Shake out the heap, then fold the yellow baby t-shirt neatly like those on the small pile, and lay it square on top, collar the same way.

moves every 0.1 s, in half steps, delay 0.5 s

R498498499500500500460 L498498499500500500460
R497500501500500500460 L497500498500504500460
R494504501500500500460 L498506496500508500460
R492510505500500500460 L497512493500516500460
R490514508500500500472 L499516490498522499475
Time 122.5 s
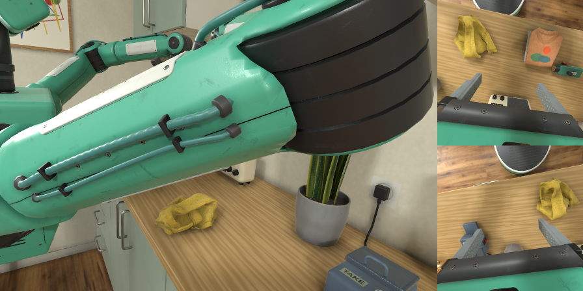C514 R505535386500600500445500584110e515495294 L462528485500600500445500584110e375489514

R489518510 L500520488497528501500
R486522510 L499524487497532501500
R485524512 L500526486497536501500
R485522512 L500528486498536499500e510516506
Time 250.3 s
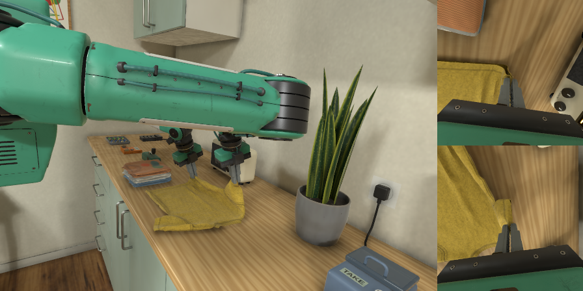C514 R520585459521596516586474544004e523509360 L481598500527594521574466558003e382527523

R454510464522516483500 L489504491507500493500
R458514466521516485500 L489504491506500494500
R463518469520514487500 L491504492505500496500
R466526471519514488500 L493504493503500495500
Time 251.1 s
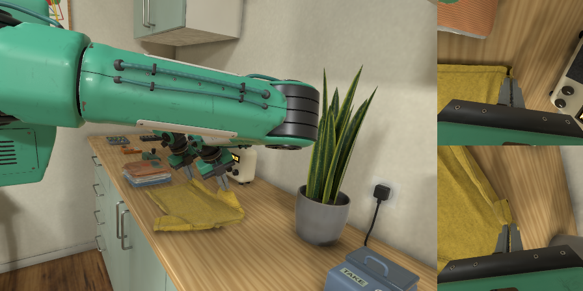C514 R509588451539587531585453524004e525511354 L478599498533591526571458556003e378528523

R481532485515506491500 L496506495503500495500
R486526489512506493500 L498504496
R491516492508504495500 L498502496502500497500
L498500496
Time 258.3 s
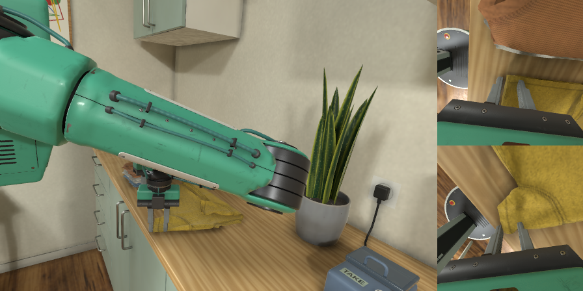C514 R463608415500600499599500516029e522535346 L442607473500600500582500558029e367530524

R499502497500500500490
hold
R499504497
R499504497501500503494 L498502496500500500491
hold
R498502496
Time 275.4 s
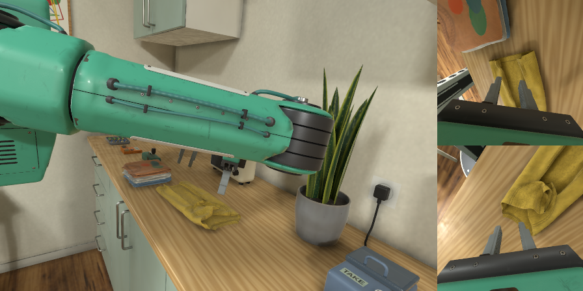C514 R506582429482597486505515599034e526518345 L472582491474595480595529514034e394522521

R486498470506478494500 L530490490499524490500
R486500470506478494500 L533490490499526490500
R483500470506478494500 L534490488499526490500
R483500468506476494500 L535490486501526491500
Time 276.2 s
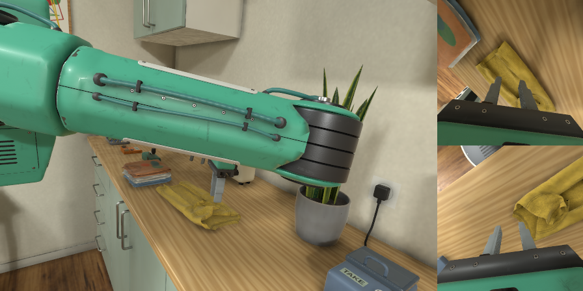C514 R502582417495600496474502596034e529517331 L484578489482597486597514479034e402520518

R490498486501490498500e499502494 L513500494499512497500
R494498494 L507498497
hold
hold
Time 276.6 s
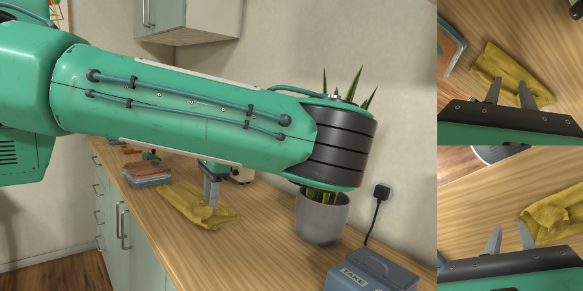C514 R498582411499600500458500591034e529515325 L491577487485598488592509462034e408520515

hold
hold
hold
L496500500
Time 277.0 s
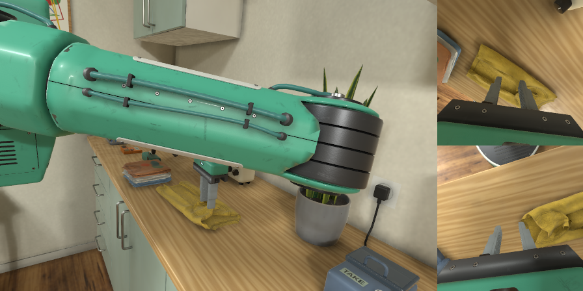C514 R496582409500600500453500588034e529515322 L494577486486598489589508455034e411519513

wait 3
R497500501500498500504 L504498490500504500500
R498500503 L510498480500508500500
R500502504503496499500 L519498470500514500500
R500502507506496499500 L525500461499518497500
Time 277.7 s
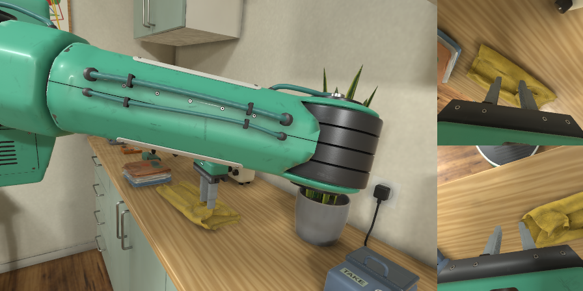C514 R496582409500600500453500588034e529515322 L494577486486598489589508455034e410520514

R499504509506494499500 L530500453499520497500e544496471
R498506511504494498500 L533502448500522500500
R497508512504494498500 L534504446500522500500
R497510512506494499500 L534506446500520500500
R497510512506494499500 L533506448501518498500
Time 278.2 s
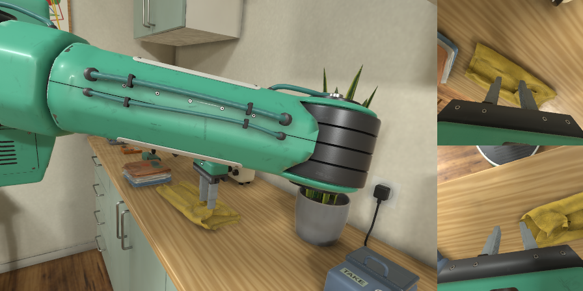C514 R496582410500600501451499587038e529515323 L496577482485598490586508450034e414520512

R497510512504494498500 L532506447501518498500
R499510513504494498500 L529508450500514500500
R499510513506496499500 L528510452502512501500
R499512513506496499500 L527512453503510499500
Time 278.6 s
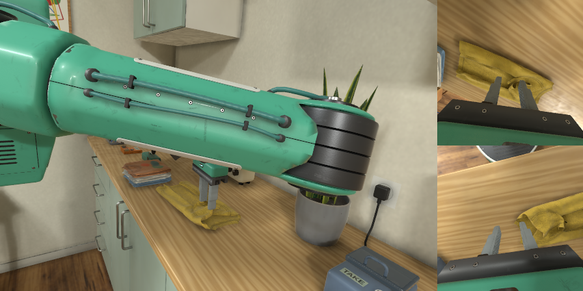C514 R496584412501600504448497585038e529516324 L503578472484598492577507437034e423519505

R498512511504496498500 L527512453501510498500
R497512512504496498500 L525518454500508500500e537504453
R498514515506496499500 L523526453502506501500
R498516515507496497500 L520532454503506499500
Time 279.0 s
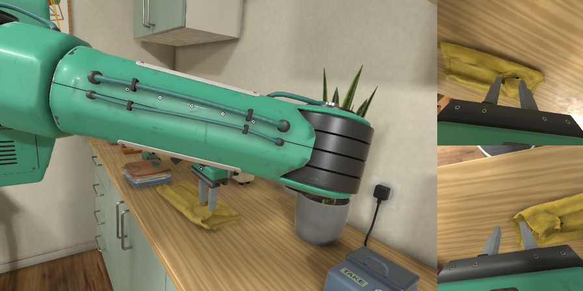C514 R496586415502600508444495583038e529518325 L511580461484598494569507428034e432521497

R497518512507496497500 L517538454503506499500
R497516512 L516536460
R498514511504498498500 L513532465501502498500
R496510510 L507526474501502498500
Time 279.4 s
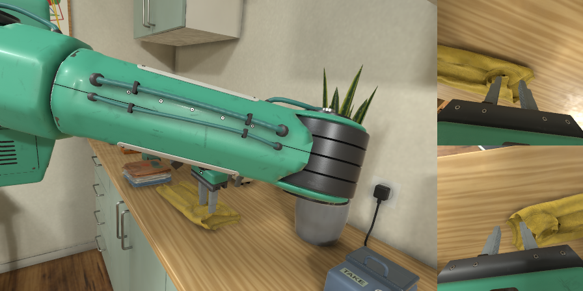C514 R496589417503599511441493581038e528520326 L517583451483598496564508423034e439522488

R497508505503500499500 L504518483
R498504503 L500506493
L498502499
L497498501
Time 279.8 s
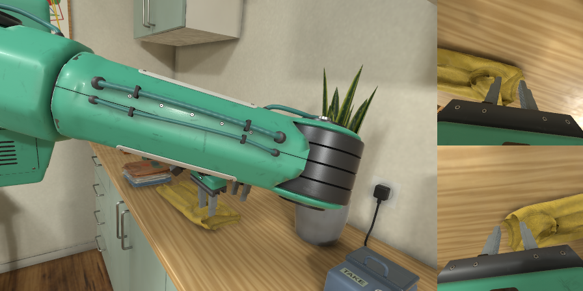C514 R496593420504599515439490579038e528522327 L522591442482598499561510421034e445525478

hold
hold
hold
L496498502
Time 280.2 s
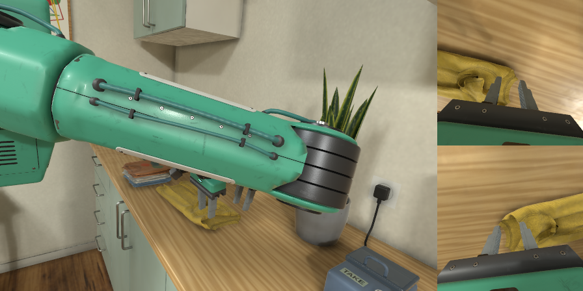C514 R496595422504598517439489578038e527524327 L523596438483598499560510421034e447527473

R496498502
L496498502
hold
hold
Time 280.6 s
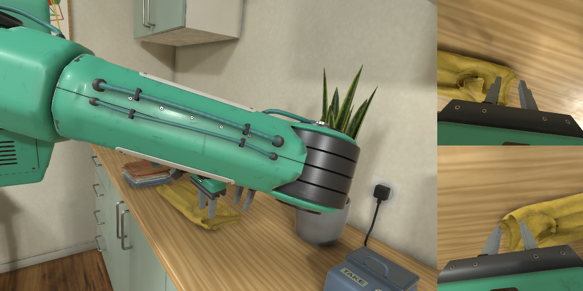C514 R496595422504598517439489578038e527524327 L523596438483598499560510421034e447527473

hold
R497502501 L496502500
R497506501500498500500 L494506501
R499514502 L494512501
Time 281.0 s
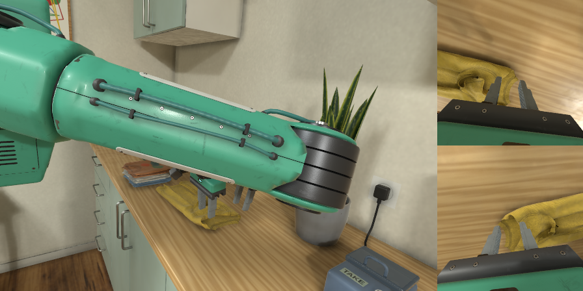C514 R496595422504598517439489578038e527524328 L523596438483598499560510421034e447527473

R500520500 L493518500
R498524499 L493522500
R497526501 L493524500
R497524501 L496522500
R497520501 L496518500
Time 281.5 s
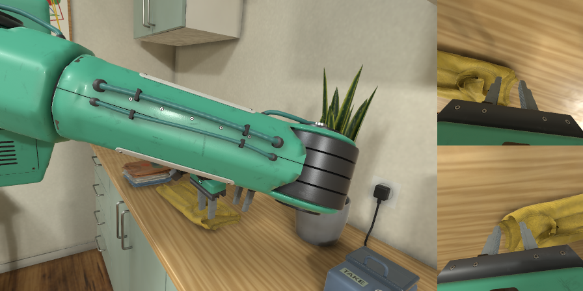C514 R496596422504598517438489578038e527524328 L523597438483598499560510421034e447528473

R497516501 L497514501
R497512501 L497508501
L497502501
hold
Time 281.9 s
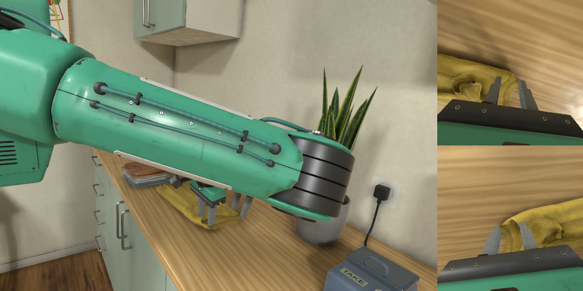C514 R497602422504599517438489578038e527527328 L522602438483598499560510421034e446530473

hold
hold
hold
R497500501 L497500501
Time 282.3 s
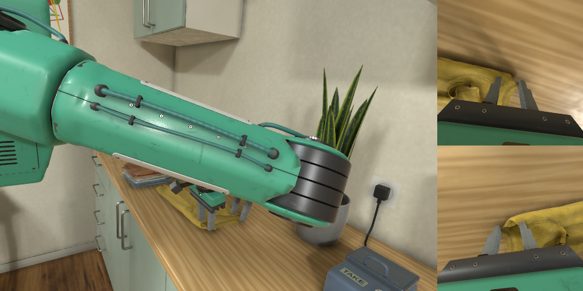C514 R497605422504598517438489578038e526529328 L522605438483598499560510421034e446532472

R497502501 L496502500
R497504501 L496504500
R499504502 L496504500
R499504502
R497502501 L497502501
R497502501 L497504501
R497504501 L496504500
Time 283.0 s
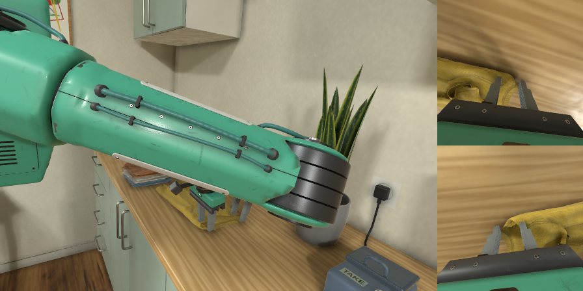C514 R497606422504598517438489578038e526529328 L522605438483598499560510421034e446533472

R497504501 L496504500
R497502501
hold
R499500502 L494504501502500501500
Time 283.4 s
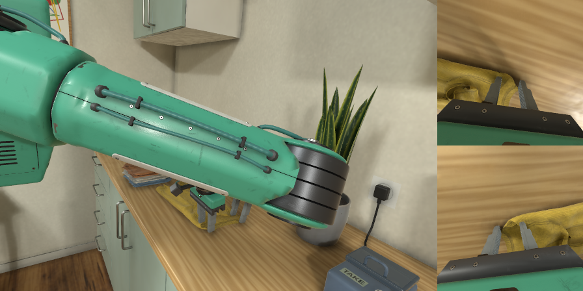C514 R497607422504598517438489578038e526529328 L522606438483598499560510421034e446533472

hold
hold
R497500501501500498490 L494504501500500500490
R497500501501500498490
R498502499498500499495 L494502501
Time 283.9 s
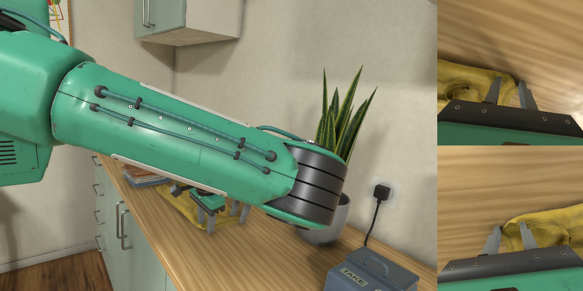C514 R497608422504598517438489578038e526530329 L522607438483599499560510421034e446533472

L497502501499500502497
L497502501499500502490
R498504499500500500500 L496502500500500500500
L496504500500500500509
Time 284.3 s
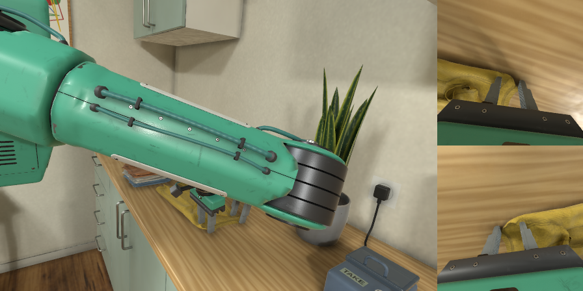C514 R497608423504598517438489578030e526530329 L522607438483599500560510421026e446533472

hold
hold
L498502499
R498502499498500499490 L498502499500500500490
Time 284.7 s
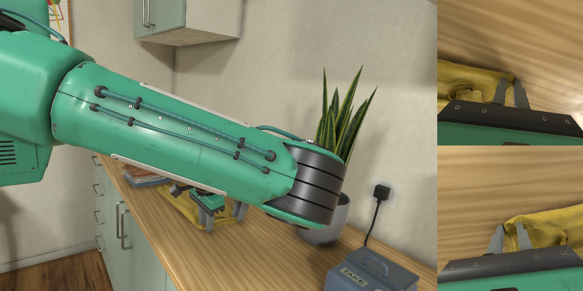C514 R497608423504598517438489578025e526530329 L522607438483598499560510421015e446533471

R498504499498500499490
R500504500498500499497
hold
R498504499500500500493 L496504500500500500493
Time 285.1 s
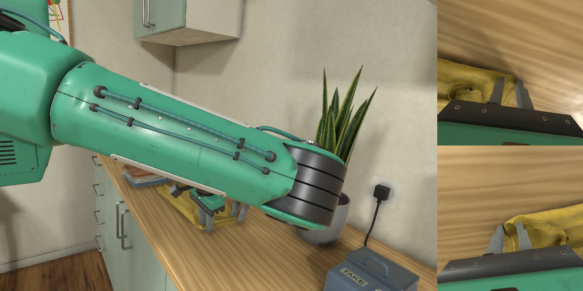C514 R497608423504598517438489578025e526530329 L522607438483598500560510421024e446533471

R498504499500500500493 L496504500500500500493
L498504499
hold
hold
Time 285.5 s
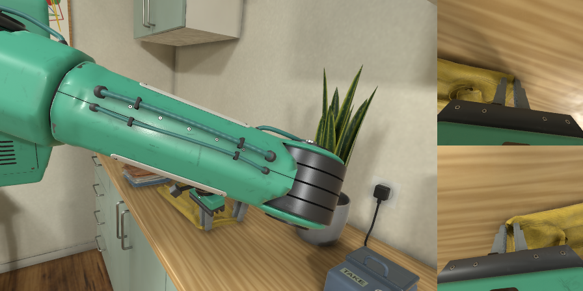C514 R497608423504598517438489578014e526530329 L522607438483598500560511421014e446533471

hold
R498502499 L497502498
hold
R500504500
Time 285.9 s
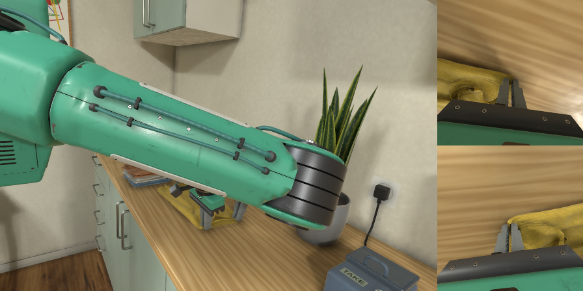C514 R497608423504598517438489578006e526530329 L522607438482598500561511421007e446533471

hold
R498504499
hold
L497504501
R498502499
hold
R498504499
hold
L498502499
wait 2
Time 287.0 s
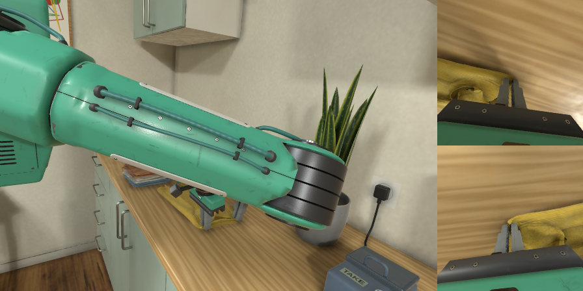C514 R497608423504598517438489578006e526530329 L522607438482598500560511421006e446533471

L496504500
hold
hold
L498502499
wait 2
L497504501
hold
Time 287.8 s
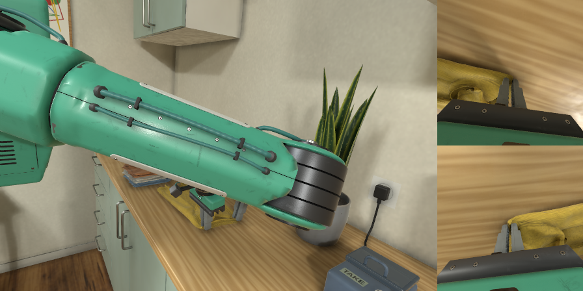C514 R497608423504598517438489578006e526530329 L522607438482598500561511421006e446533471

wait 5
L498502499
hold
hold
L496504500
hold
L497502501
hold
hold
L498504499
hold
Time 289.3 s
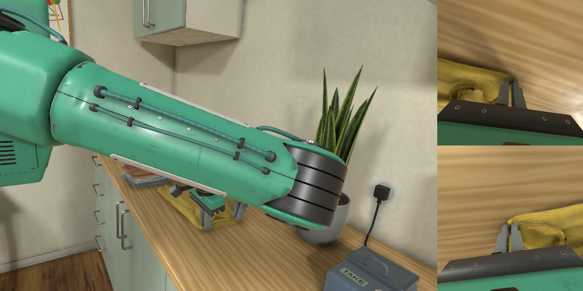C514 R497608423504598517438489578006e526530329 L522607438482598500561511421006e446533471

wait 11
R497496501498500499500 L496494500497500498500
R496486502495500497500 L493482503495500497500
R493470507493500496500 L493470507494500494495
R490458512494500494495 L490458512494498494500
R485452516493500493500 L485450516492498495500
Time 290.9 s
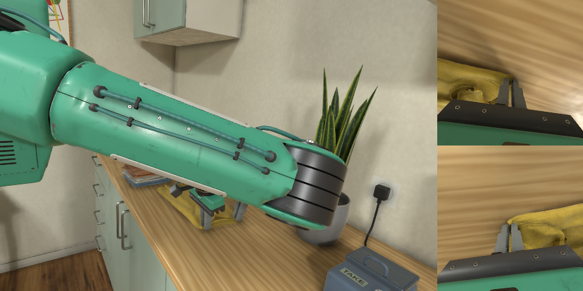C514 R497608423504598517438489578006e526530329 L522607438482598500561511421006e446533471

R480450520493500493500 L479448522492498495500
R476452527492500495500 L475454529492498495500
R474456533492500495500 L473456535493500496500
R470460536493500496500 L471460538493500496500
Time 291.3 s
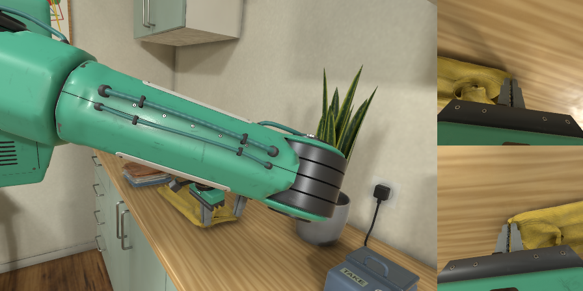C514 R496604423506599514438493578003e526528331 L521603439485599497561507421003e444533475

R469464537494500494500 L468464539493498496500e464486548
R468468539494500494500 L464468541495498497500
R467472541493500496500 L466472542495500497500
R466474542495500497500 L465476544493500496500
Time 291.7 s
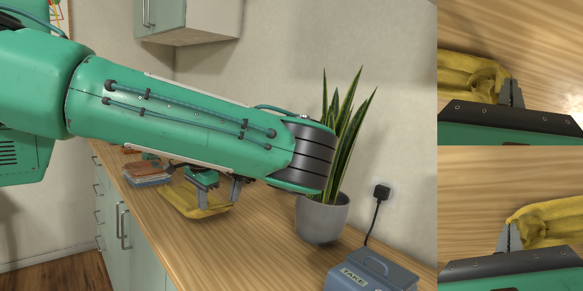C514 R492594428511599509438500578003e526523339 L517593444489599491562500422003e438530485

R466478542496500495500 L465478544493498496500
R465480544496500495500 L462480545495498497500
R463484543493500496500 L462484545495498497500
R463488543493500496500 L463490547495500497500
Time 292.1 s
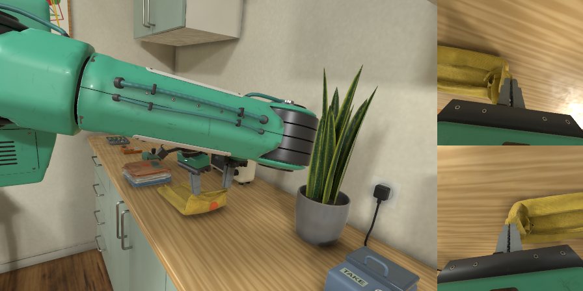C514 R486587437515599504438506578003e524520352 L510585453492599487563495422003e430527496

R465494544496500495500 L463496547495500497500e452500531
R465498544496500495500 L464496546495498497500e450498530
R465498544494500494500 L464498546493498496500e451498528
R463500543494498494500 L464500546493498496500
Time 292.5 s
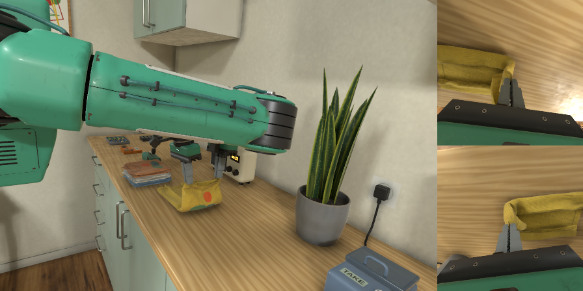C514 R479583446517598501438510578003e519517365 L503581463495598483563490423003e420526505

R465502544496498495500 L464502546496500495500
R466510542495500497500 L462508545496500495500
R467516541493500496500 L463516543493498496500
R466522538493500493500 L466524542492498495500
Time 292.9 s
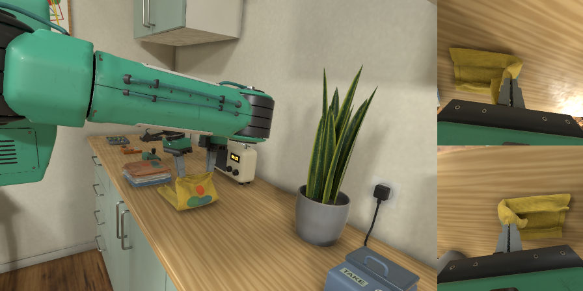C514 R472582456521598496439516577003e512516379 L496580473498598479563485424003e409526513

R469526537494500494500 L470528540493498496500
R472534532494500494500 L471534534493498496500
R478540527493500493500 L476538527492498495500
R484540518493500493500 L483540520493498493500
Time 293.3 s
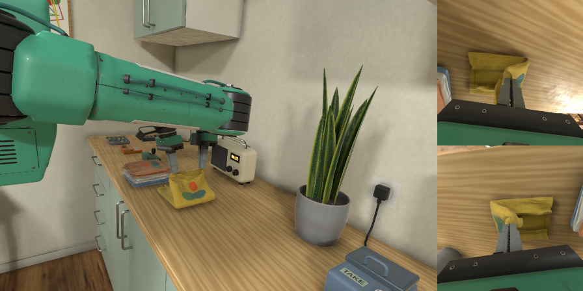C514 R465583465524597492439521576002e503516391 L488582483501597475563480425003e398526518

R488540511493500496500 L489540514494498494500
R494532506495500497500 L494534506496500495500
R497522501 L497524501497500498500
R499510497499500497500
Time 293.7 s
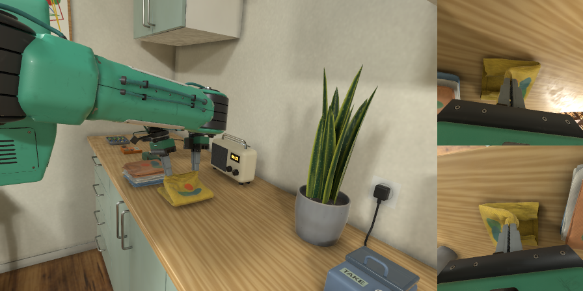C514 R458590473528595487440528575002e491519401 L482589491505595469563473427003e387530521

L499502497
hold
hold
hold
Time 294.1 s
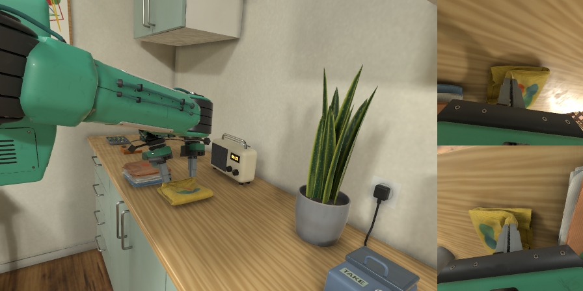C514 R456598476531593482441534573002e483523406 L480597494509593465562467429003e382534521

hold
R500498496 L502496494
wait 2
R500498496
L499498497
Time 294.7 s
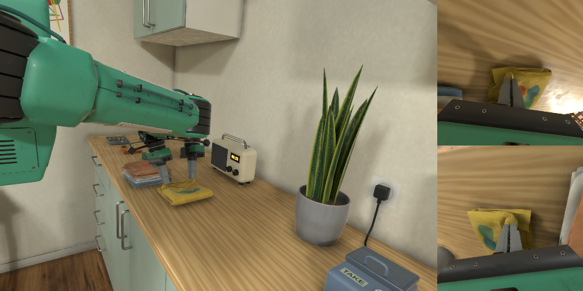C514 R456599476532593482441535573002e482523407 L479598495509593464563467429003e382535520

hold
hold
R498500499495500497500 L498500499495500497500
R497502501492500495500 L497502501492498495500
R494502501493500496500e476522508 L496502502491498492500e489502502
